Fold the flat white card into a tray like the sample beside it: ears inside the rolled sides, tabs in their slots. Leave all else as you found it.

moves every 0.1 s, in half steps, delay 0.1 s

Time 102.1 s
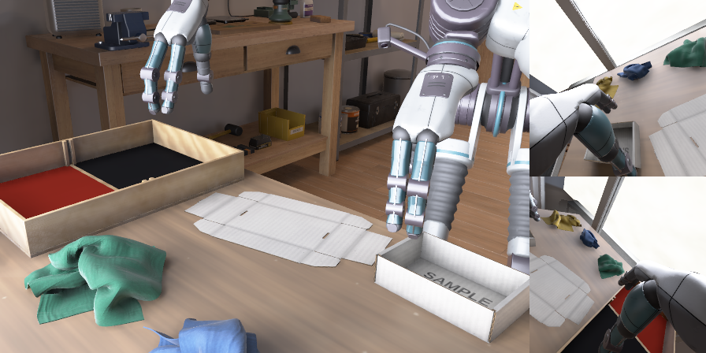C522 R470553474501600500459500409119t521486652i530630654m506630655e479414576 L550571408500600501541499591119t522514652i530370654m506370654e670529393

hold
Li499500500m500502500
Li497500500m500524498
Li494500500m500553482
Li493500499m502567454
Lm503549448
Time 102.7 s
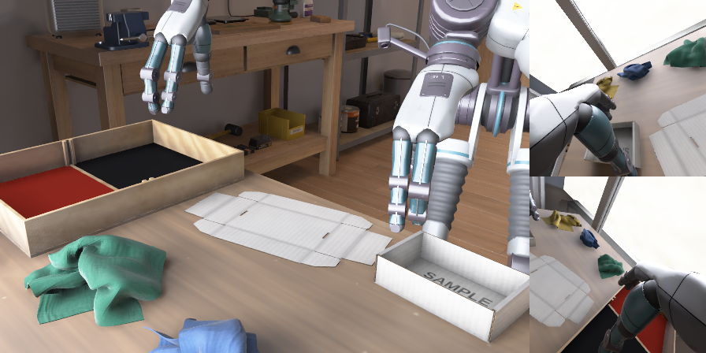C522 R470553474501600500459500409119t521486652i530630654m506630655e479414576 L550571408500600501541499591103t522514652i525371653m506410645e670529393

Lm502522463
hold
Lm500502492
Lm500501494
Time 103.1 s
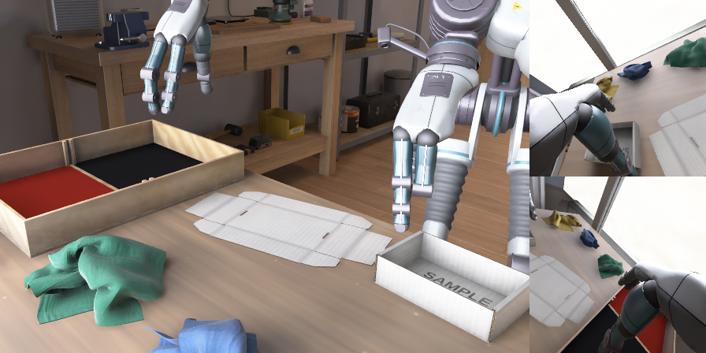C522 R470553474501600500459500409119t521486652i530630654m506630655e479414576 L550571408500600501541499591084t522514652i522374654m508445599e670529393

hold
R498502499
R498502496500498503500
R497504492502496504500e492516503
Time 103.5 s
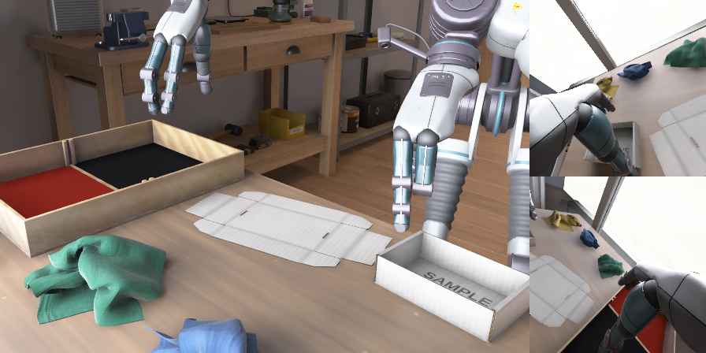C522 R470554474501600500459500409119t521486652i530630654m506630655e479414576 L550571408500600501541499591083t522514652i522374654m508446593e670529393

R495506488500496506500e488524508
R493510486502496507500e486530507
R495512485503494508500e485534508
R494512482503492508500e482540511
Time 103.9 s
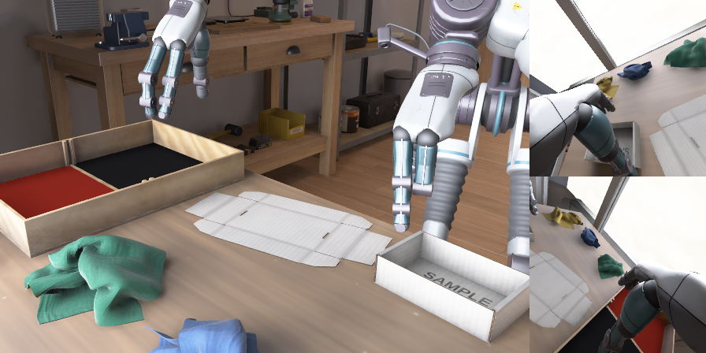C522 R468555471496600501463500407119t521486652i530630654m506630655e477419576 L550571408500600501541499591083t522514652i522374654m508446593e670529393

R493510481503492508500e481544510
R494514482505490510500e481552510
R497518482508488509500e479558509
R498520480508488509500e478564510
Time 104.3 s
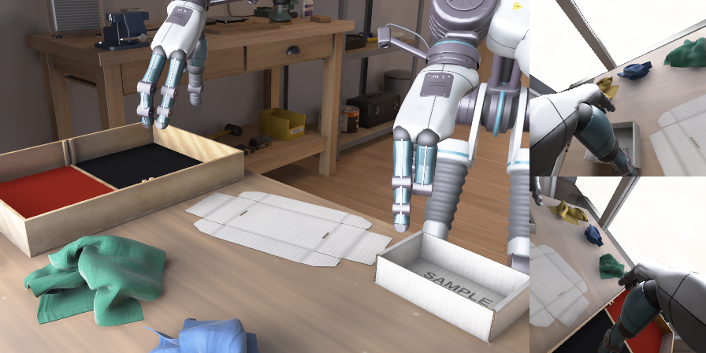C522 R467558468489599504469501405119t521486652i530630654m506630655e473428578 L550572408500600501541499591083t522514652i522374654m508446593e670529393

R500518482511486509500e478568513
R503520484512484508500e481574510
R507520485513484506500e482574509
R512520486515482505500e484576507
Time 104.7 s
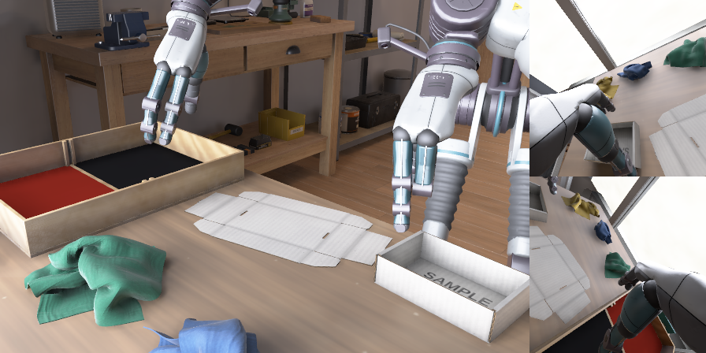C522 R467562464483598511479507402119t521486652i530630654m506630655e469442580 L550572408500600501541499591083t522514652i522374654m508446593e670529393

R516518487514478502500e486580507
R519520490514474499500e489582507
R523516491515472497500
R528514492515470495500
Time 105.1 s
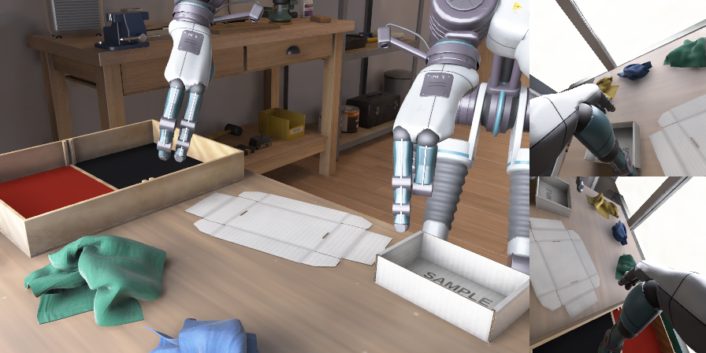C522 R470566463480596517494516402119t521486652i530630654m506630655e466459581 L550571408500600501541499591083t522514652i522374654m508446593e670529393

R534516494515468492500
R535510493512466492500
R538508493509464489500
R538504493506462487500
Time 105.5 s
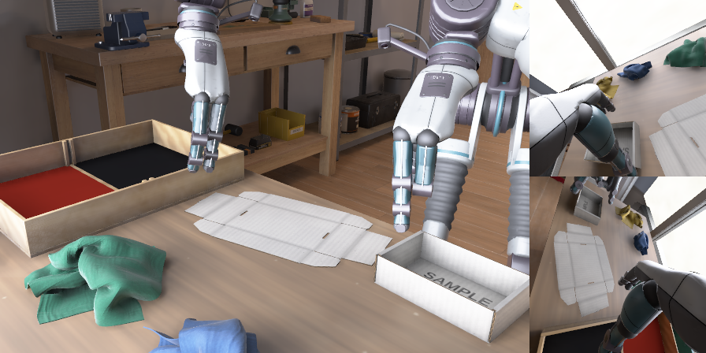C522 R477569461480595522521527406119t521486652i530630654m506630655e465477581 L550571408500600501541499591083t522514652i522374654m508446593e670529393

R539502494505460485500e507576495
R538498496502460486500e510578495
R538498496502462486500e511576493
R535496496499464486500e512568492
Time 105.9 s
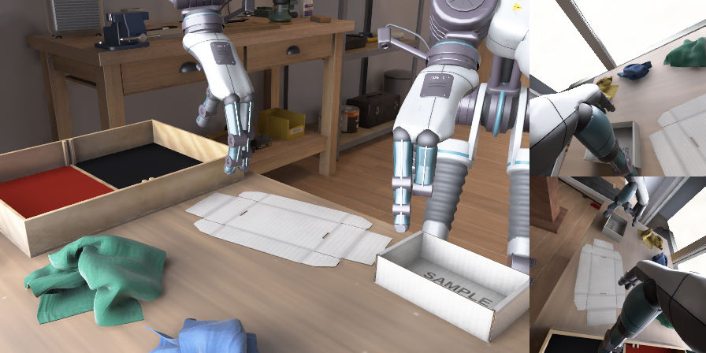C522 R486569460483597519550525417119t521486652i530630654m506630655e466493581 L550572408500600501541499591083t522514652i522374654m508446593e670529393

R534494494496464486500e514564493
R532496496493466486500e514560493
R528490495492470488500e512550495
R524492497492474488500e514546493
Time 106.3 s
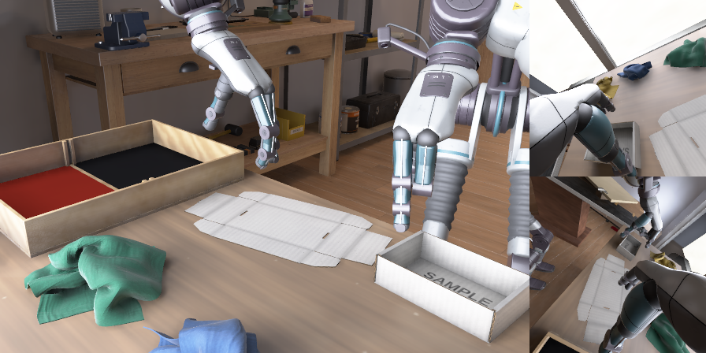C522 R493568459489599511572515432119t521486652i530630654m506630655e469506579 L550571408500600501541499591083t522514652i522374654m508446593e670529393

R520492496493478489500e511538493
R517494499494480492500e509532492
R514496499495484493500e508526494
R511494499495488493500e507518495
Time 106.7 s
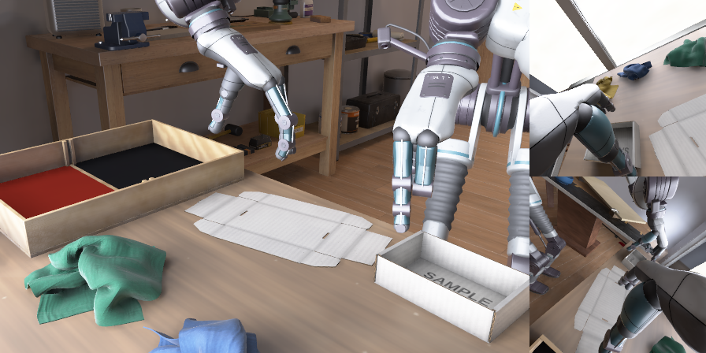C522 R498566458495600504583507445119t521486652i530630654m506630655e472515578 L550572408500600501541499591083t522514652i522374654m508446593e670529393

R506496500497492497500e504512498
R503500500
R501500498
hold
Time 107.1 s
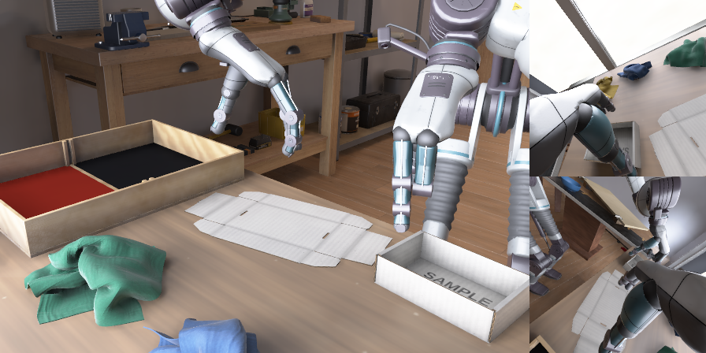C522 R499565458497600502586504449119t521486652i530630654m506630655e473518577 L550571408500600501541499591083t522514652i522374654m508446593e670529393

hold
Rt500502501i500499501m500498500 L488500505501502498500t500499501i499502501
Rt500505501i500495501m500495500 L475500510501506498500t500495501i500506500
R500502500t500508501i500492501m500492500 L468502512503508500500t500492501i500509500
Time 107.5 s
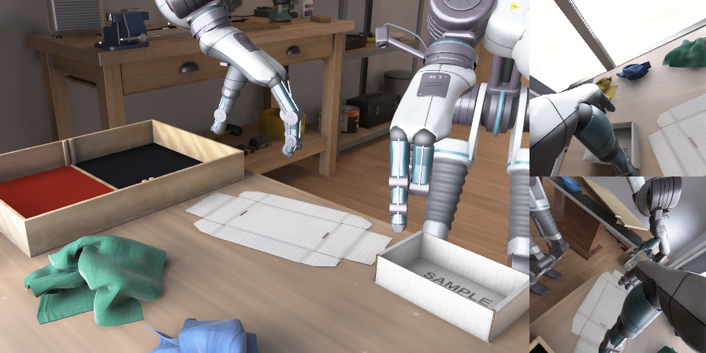C522 R499565458496600502586504449119t521487652i530629654m506630654e472518577 L549571408501600501541499591083t522514652i522375654m508446593e669529393

R500504500t500509501i500491500m500490500 L467502514503506500500t500489501i500510500
R500506500t500510500i500495498m500489500 L468504512504506498500t500488501i500509500
R500506500t500511500i500497498m500489500 L468504512503508500500i500510500e470496501
R500508500t500511500i500496499m500489500 L470504511501508498500t500495498i500511497e473494501
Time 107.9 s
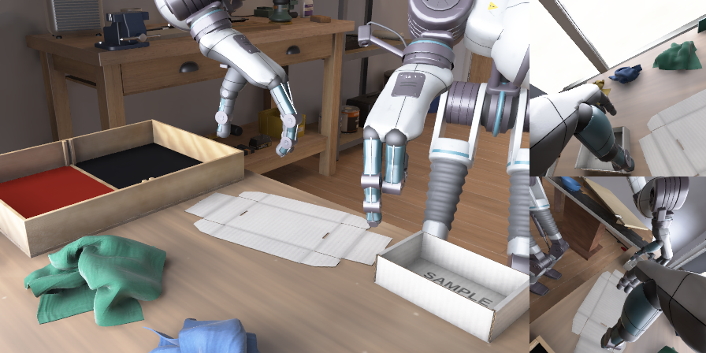C522 R499566458496600502586504449096t522499653i530616655m506617654e473518577 L542572412502600503546496588062t522500654i522388655m508446593e663530394

R500508500t500511500i500493500m500489500 L471504512501506498500t499494499i500511491e473498504
R500510500t500511500i500490500m500489500 L470504514503506500500t500491500i500506494e475500505
R500512500t500509500i500490500m500495500 L471508512504506498500t500491499i501504492
R500512500t500503500i500490500m500495500 L470508511503506500500t501490492i501502495
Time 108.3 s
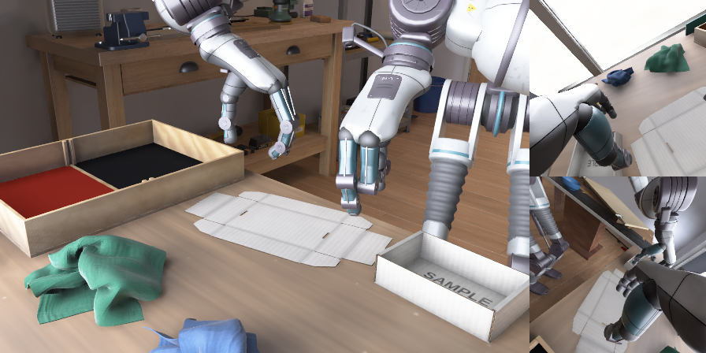C522 R499568458497600502586504449072t522513653i530608655m506603654e473519577 L536573414503600505551494586048t521492653i522401647m508446593e657529394

R500512500t500502500i500495500m500497500 L470508511503506500500t502491491i500501499
R499514502t500498500i501500500m500499500 L471508512501508498500t500493501i501506498m500500498
R499516502t500507500i500497500m500498500 L471508512501508498500t499503504i500500499m500500499
R500518500t499500500i500498500m500499500 L471512512503506500500t500500496
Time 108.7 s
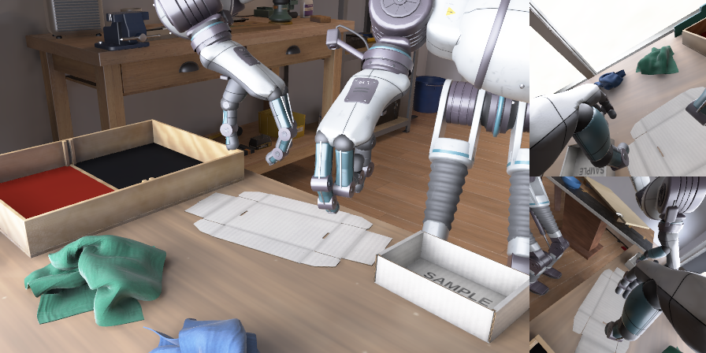C522 R499571458496600502586504449066t522515653i530602655m506601655e474520577 L529575417505600506555492583035t523481649i523406643m508446592e651530396

R500518500t500503500i500497500m500498500 L471512509504506498500t500496494i500501500
R500520500t500498500i500499500m500499500 L470512511504506498500t500487494i501510499m500500497e475496505
R500524500t500499500i500500499 L470514511501506498500t499501497i500499500m500500501
R500538500i500501500 L471518512501508498500t500502500i500499500m500500501
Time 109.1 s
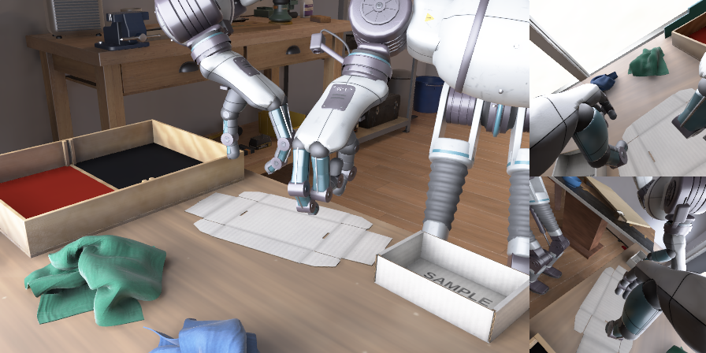C522 R499575458497600502586504449061t521517653i530599655m506599655e474522578 L523577419507599509558489580027t522475644i524410642m508446591e645530397

R500552500i500501500 L472522511503508500500t500499499i500501499m500500498
R500564500m500501500 L472534511503506500500t501502497i500497500m500499501
R500564500 L472550511503506500500
R500542500 L471562512503506500500m500500502e482520518
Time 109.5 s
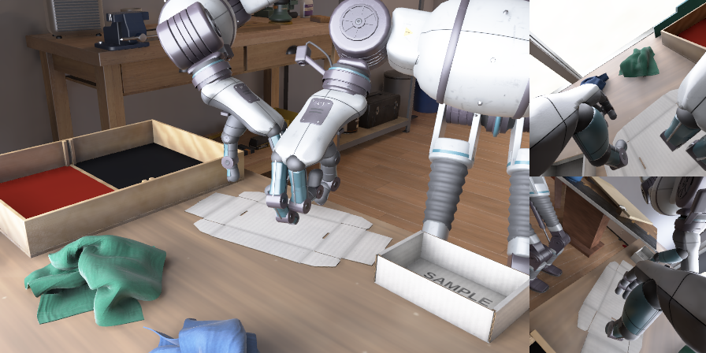C522 R499585458497600502586504449062t521517653i530600654m506599655e477526578 L518582421508599510562488577030t522477643i524408642m508446591e640531400

R500514500 L474562509501506498500e482518518
L484540507e490512512
hold
hold
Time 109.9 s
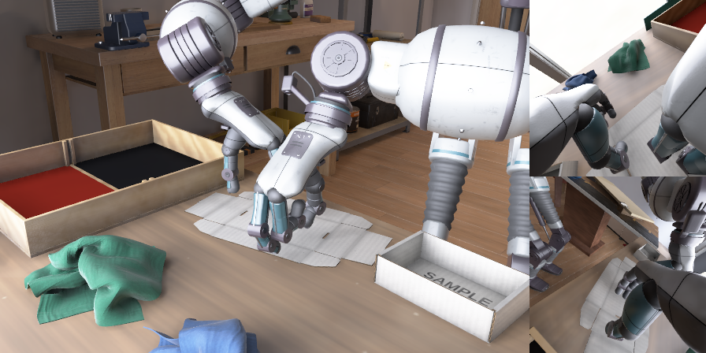C522 R499590458497600502586504449063t521517653i530600654m506600655e478529578 L513594423510599511565485575036t523480641i523403642m508446593e636535403

hold
R497514500 L493514502
R496528502 L487528502
R496536502 L490530505
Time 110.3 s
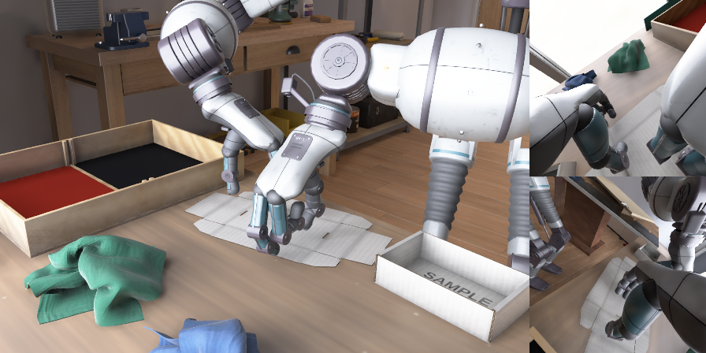C522 R499592458496600502586504449063t521517653i530600654m506600655e478529577 L512596424509599511565486575036t523480641i523403642m508446593e636535404

R496534502 L497522500
R495540503500500500500 L502518501
R492550503 Li500498501
R490552505
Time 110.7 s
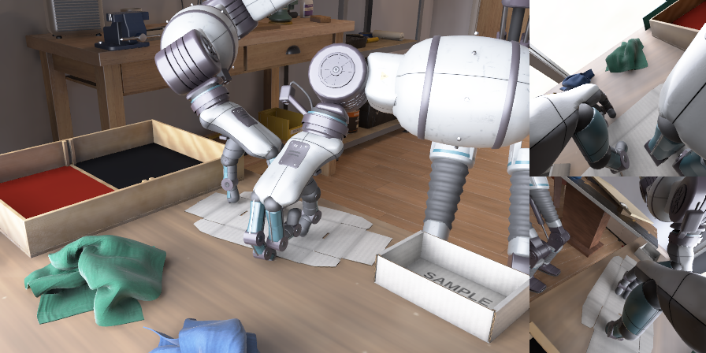C522 R499595458499600500586501449061t521517653i530598654m506598654e480532578 L511598424508599510565487575035t523480641i523404641m508446593e635537405

Li499499502
Ri499501502 L497516497503500497500
R494506495500500500500 L494506495501500498500
hold
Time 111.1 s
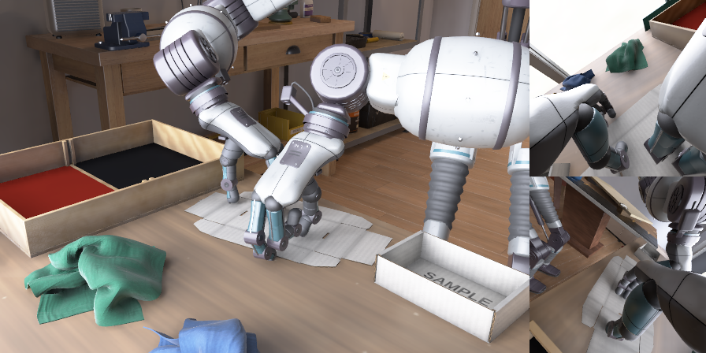C522 R499595458500600500586500449061t521517653i530599654m506599654e480532577 L511598424507599509565488575036t523480641i523404641m508446593e636537405

R494508495 Li499498502
hold
R497508500500500503500 Li499495502
R497512500i500499500 Li499495502
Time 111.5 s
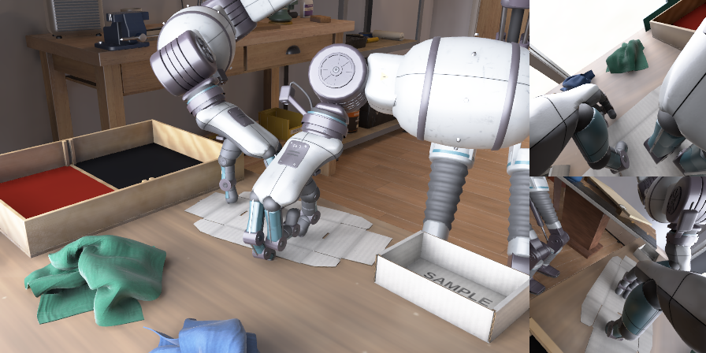C522 R498595457501600500586499449063t522517653i530600655m506600654e480532578 L510597424507599509565488575035t523480641i523405642m508446593e636538405

R499520502502500504500 Li499495502
R499526502503500505500i500499499 Li499494502
R497534503505500507500
R496540505503500508500i500499500 L500512503i499494501
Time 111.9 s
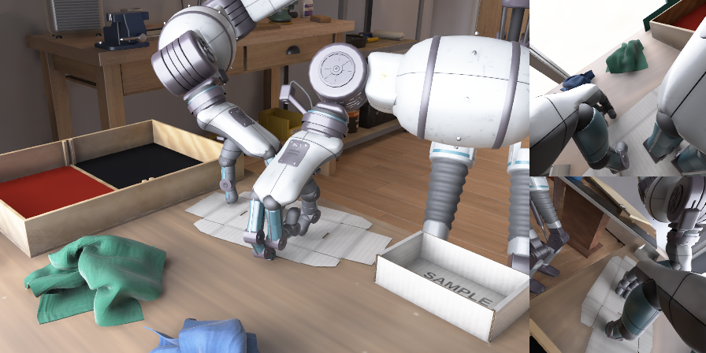C522 R498595457500600500586500449063t522516653i530600654m506600654e480532577 L511597424507599509565488575035t523481641i523405643m508446593e636537405

R496548507503500508500 L503514508504500495500i499494501
R496552507t499501500 L507516514505500494500
R495552506506500508500m500500501 L508516515
R493506496501500498500m500501501 L493506496501500498500i500501501
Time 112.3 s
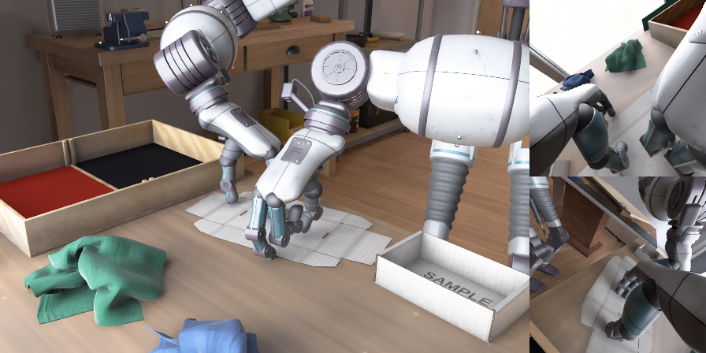C522 R499595457499600499586500448064t521515653i529600654m506599654e480532577 L512597426508599510565487575039t523480641i522396643m508446593e636538406

Li500505500
Ri501500501 Li500504500
Rt499500500i500501500 Li500501500
Li500501500
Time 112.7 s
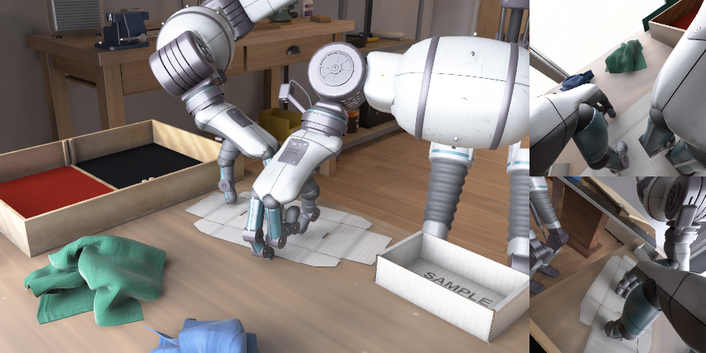C522 R498595457501600500586499448062t522517653i530599655m506600655e480532577 L511597425508599510565488575037t523481641i523402643m508446593e636538406

Rm500499500
R502510501500500503500t499500500 Li500502500
R502516504502500504500
R502520507503498505500i500501500m500499500 L504508501
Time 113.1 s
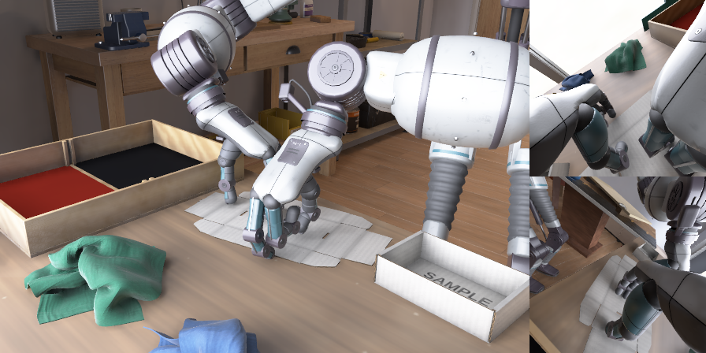C522 R498595457500600499586500448062t521516653i530599654m506600655e480532577 L511597425508599510565487575036t523481641i523402643m508446593e635538406

R502526507505498507500 L507512504503500497500i500501500
R502528507t501500500i501501501 L509514508
L510514513i500501501
Ri502502501 L508512512i500502501
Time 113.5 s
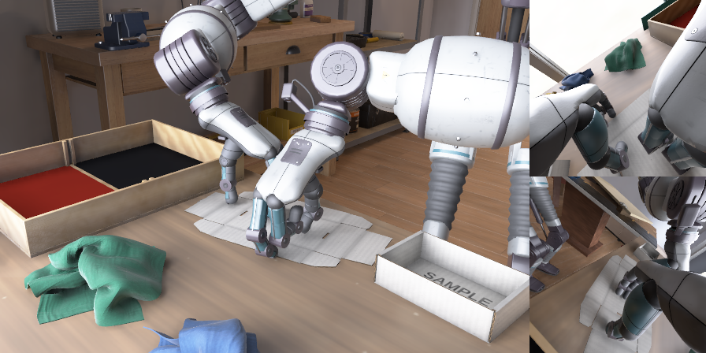C522 R498595457499600499586500448061t521516653i529598654m506598654e480532577 L512597426508599510565487575036t523481641i523402642m508446593e636538406

Ri502502501 L503510508
R499528507506498508500m500501500 L502508504
Ri503503501 L502504504i501506500
Ri503503502 L502498504i501507500
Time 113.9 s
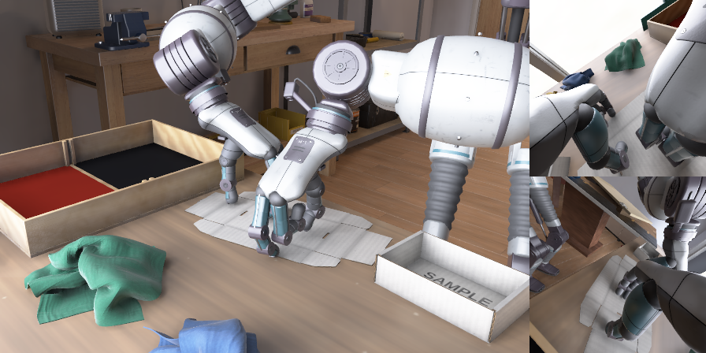C522 R498595457499600499586501448062t521516653i529598654m506599654e480532577 L513597427508599510565487575038t523481641i522399643m508446593e637539406

L503494505i501508500
Rm500501501 L502490507i501509499e498488496
L502488510i501510499
Ri502504501 L501484511504502495500i502511498
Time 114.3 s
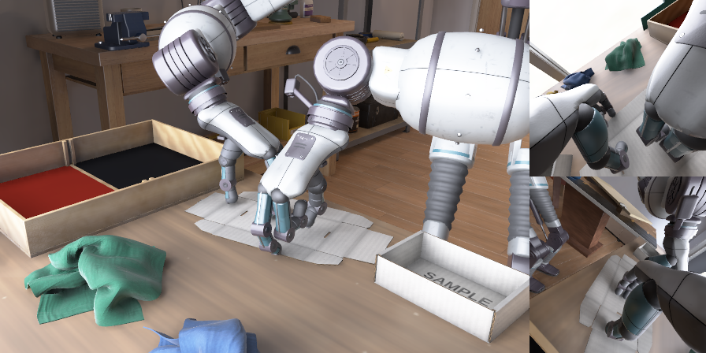C522 R498595457499600499586500448062t522516653i530598655m506600655e480532577 L514595428509599511564486575038t523481641i522399644m508446593e637538405

Rm500499500 L501486511511502491500i502512498
L498482512519502484500
R500530506 L498482512525502480500i502514497
L498484512529502475500i502515497
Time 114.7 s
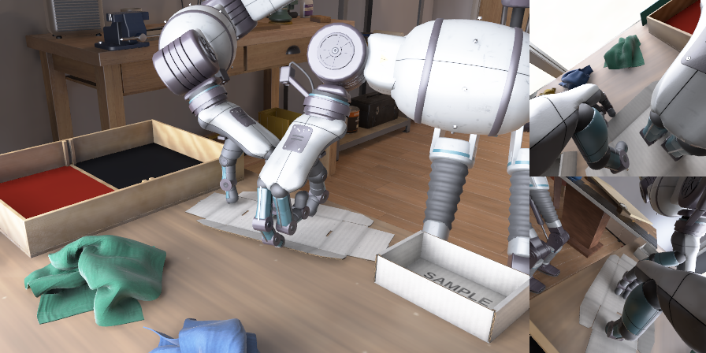C522 R499595457500600500586500449062t522516653i531598655m506599655e480531577 L515592429517597519563475574038t523481641i522398644m508446593e635536405

Ri500505501 L497486513531502473500
Ri499506501 L490488502527502478500i502511498
Ri499506501 L480486475517502486500i499495501
Ri499506501 L476498461511502491500i499491501e469476500
